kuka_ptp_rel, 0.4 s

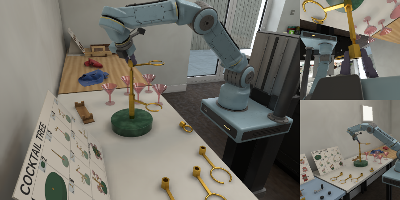R joints -15 45 -23 57 -57 135 -95, 605 -17 316, -44 -35 -83, 62 -78 0, 24. Torso joints 515. Camera 797 760 524, -30 -85 -43, -95 31 3

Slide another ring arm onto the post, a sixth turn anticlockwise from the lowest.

PTP_REL {A1 0.21, A2 0.35, A3 0.91, A4 2.60, A5 3.22, A6 -5.00, A7 4.40}
GRIP(0.0)
